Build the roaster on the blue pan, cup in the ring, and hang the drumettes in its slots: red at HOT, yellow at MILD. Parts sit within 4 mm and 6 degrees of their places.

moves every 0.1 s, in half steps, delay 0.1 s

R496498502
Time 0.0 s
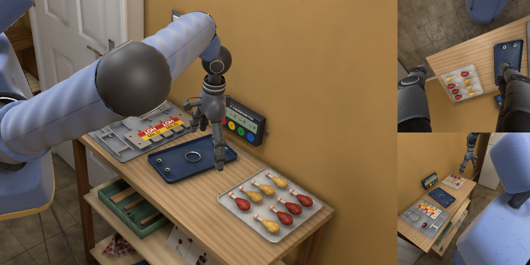C535 R520695517500600500469500595152t500408677i515590678m485590678e478588418

B498502499
B494509496
B488518491
B481527487
B476535483
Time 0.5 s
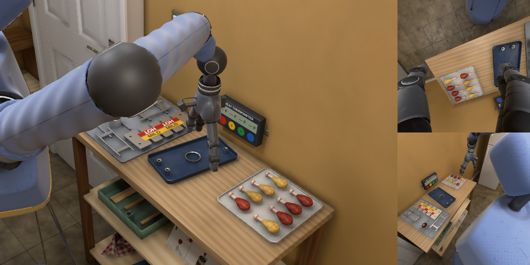C535 R513696518500600500471500596152t500408677i515590678m485590678e468588421

B471543480
B467549477
B465552475
B464555473
R500498500 B462556473
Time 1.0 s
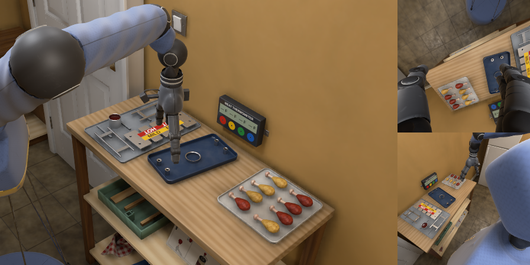C535 R487695525500600500479500598152t500408677i515590678m485590678e434588431

B462556473
B464553475
B467549477
B471544479
B475537482
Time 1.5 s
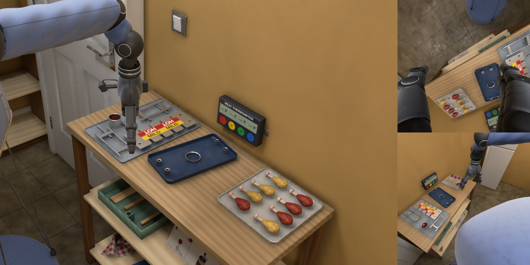C535 R459695534500600500488500599152t500408677i515590678m485590678e399589445

B480528486
B486520490
R498498499 B493511495
hold
hold
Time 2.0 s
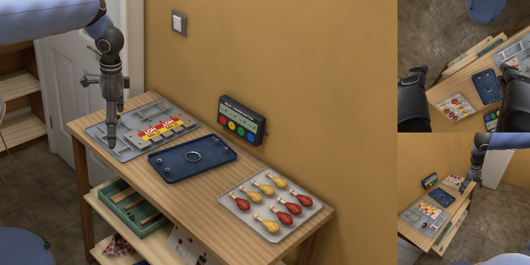C535 R451695537500600500491500600152t500408677i515590678m485590678e387589450

hold
hold
hold
hold
hold
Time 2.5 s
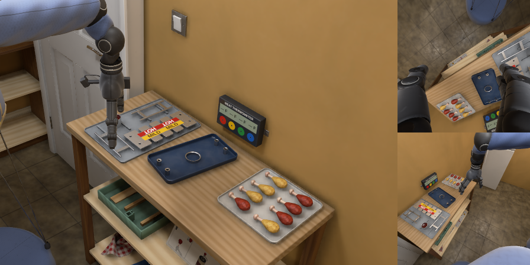C535 R451695537500600500491500600152t500408677i515590678m485590678e387588450

hold
R497502500
R496514502e501522496
R498530503e500538497
R498544503e502550497
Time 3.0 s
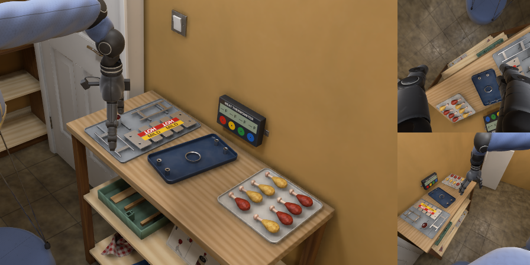C535 R451699537500600500491500600152t500408677i515590678m485590678e387592450

R498550503e505552494
R496546502e504550495
R496540502e501548496
R498532503e498544496
R498522503e495538496
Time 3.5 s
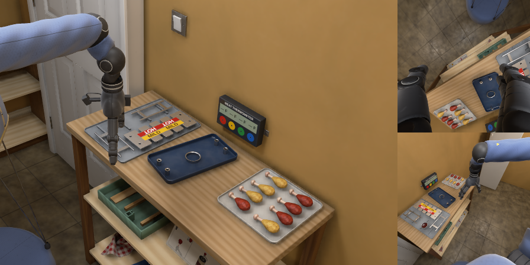C535 R451712537500600500491500600152t500408677i515590678m485590678e387604450

hold
hold
hold
hold
hold
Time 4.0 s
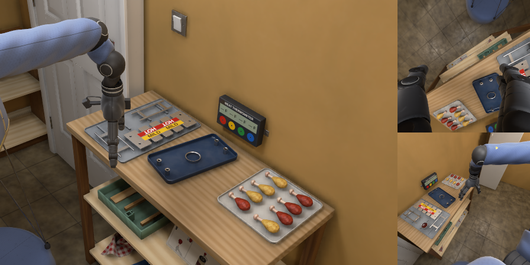C535 R451713537500600500491500600152t500408677i515590678m485590678e387606450

R501502513t500506500i500494500m500494500
R502504531t500512500i500488500m500488500
R506510556499496502500i500489500m500489500
R508514577499492502500t500510499i500490499m500490499e550490558
R513518595499490504500t500507499i500490499m500490499e557488575
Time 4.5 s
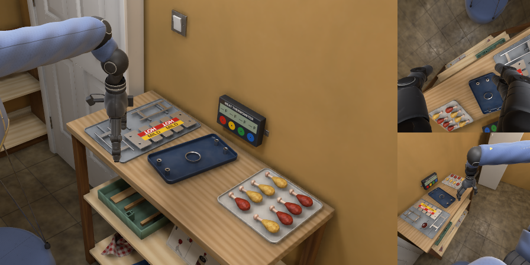C535 R453715548499600499489501599134t500421677i515577678m485577678e394604459

R514520604499488504500t500507500i500489500m500489500e564492586
R515522607501484506500t500506500i500488500m500488500e566498590
R515520607501482506500t500507500i500488500m500488500e563502590
R515522607501484506500t500507500i500488500m500488500e561506593
R513522608501484506500t500508500i500488500m500488500e557510595
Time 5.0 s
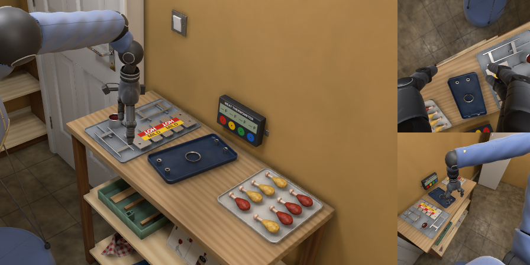C535 R457722575493600497475501597106t500431677i515560678m485560678e411602485

R513522608502484504500t500508500i500488500m500488500e553512595
R515522607500484503500t500509500i500495500m500495500e547514595
R515524607502484501500t500509500i500495500m500495500e544516596
R513524608502484501500t500510500e540520595
R513524605502486501500t500503500i500499500m500499500e537522596
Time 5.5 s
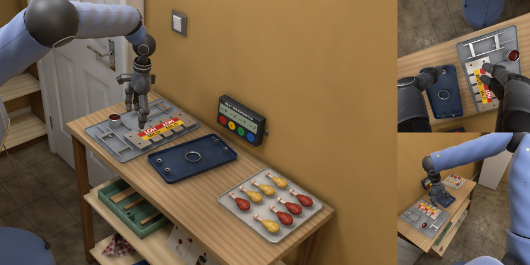C535 R462728604490599496461500592083t500444677i515549678m485549678e424604513

R513526605502486501500t500504500i500494500m500494500e533522595
R513528605503484500500t500503500i500499500m500499500e529524597
R512530607504482498500t500506500i500496500m500496500e524526596
R510530606502482497500t500514499i500492499m500492499e520528596
R511530604502482497500t500502500i500502500m500502500e514528597
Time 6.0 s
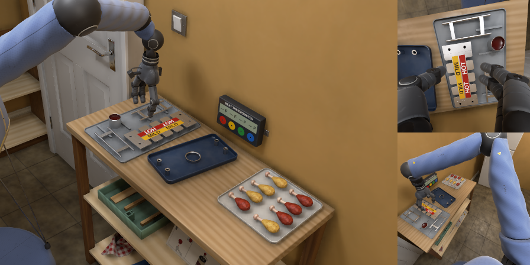C535 R466737632490599495447499585070t500452677i515544678m485544678e430610541

R510534603504482495500e510530596
R510536603505482494500e507532596
R509540600502484494500t500497500
R507544596502486494500
R505546585504490495500
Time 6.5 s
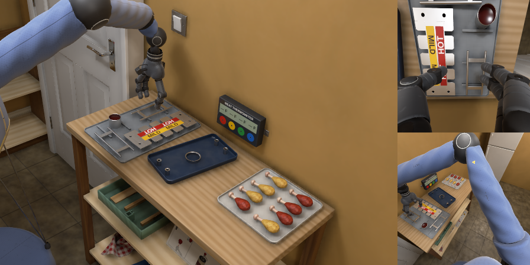C535 R469747659494600495435500576075t500451677i515548678m485548678e432619568

R504546570502494497500
R504536545
R503526527
R502510511
hold
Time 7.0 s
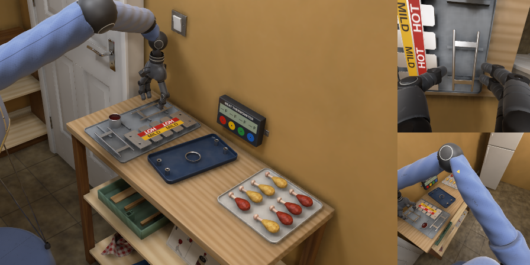C535 R471756671495600496432500574075t500451677i515548678m485548678e433627579

hold
hold
R497498500
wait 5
R496496499
hold
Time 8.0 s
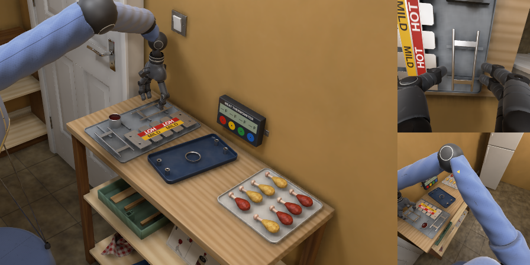C535 R470756671496600496433500574075t500451677i515548678m485548678e433626578

R497496500
hold
hold
R499504502e500504507
R499512502
R499524502
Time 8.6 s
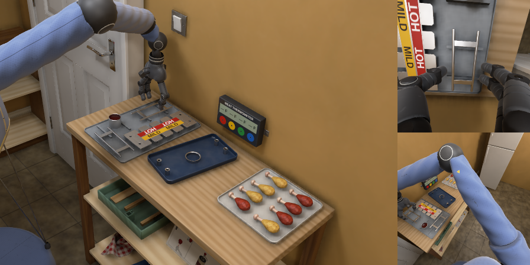C535 R470757671496600496433500574075t500451677i515548678m485548678e433627579

R499532502
R499532502
R499528502501500498500t500503500i500497500m500497500
R497520500t500505500i500496500m500496500
R498512499t500503500i500497500m500497500
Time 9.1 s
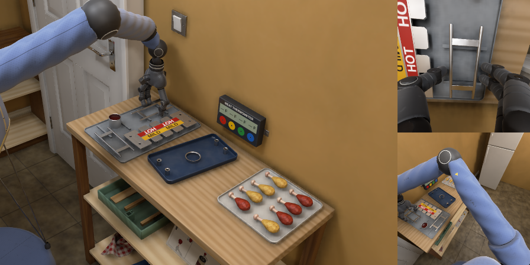C535 R471766671496600496432500574071t500453677i515546678m485546678e435632580

R500504500t500506499i500495499m500495499
Rt500499500i500499500m500499500
Rt500499500i500501500m500500501
Rt500499500i500501500m500496500
Rm500494500
R497500500t500509499i500493499m500493499
Rt500518497i500486498m500487498
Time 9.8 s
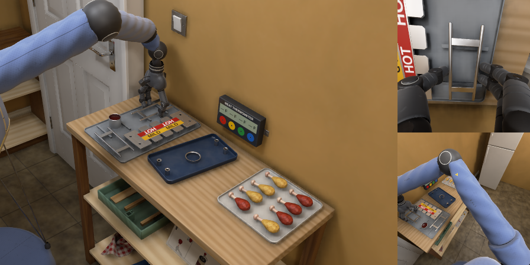C535 R471766671496600497432500574067t500454676i515544678m485543678e436632579

Rt500525494i500481497m500483497
Rm500482497
Rt500524494i500481496m500480496
Ri500480497
hold
R498498499
R498492499
R498482499
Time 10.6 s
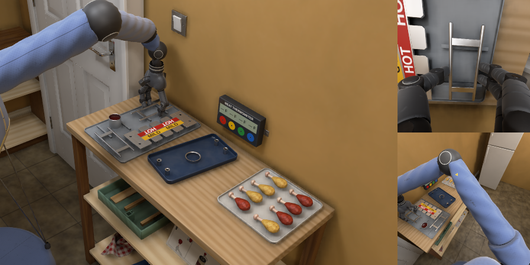C535 R471766671496600497432500574062t500458676i515542678m485542677e436632579

R500464490
R505450476500500497500e489466477
R513442455503502492500e493456448
R518442437507502490500e498454420
R527448418511502485500
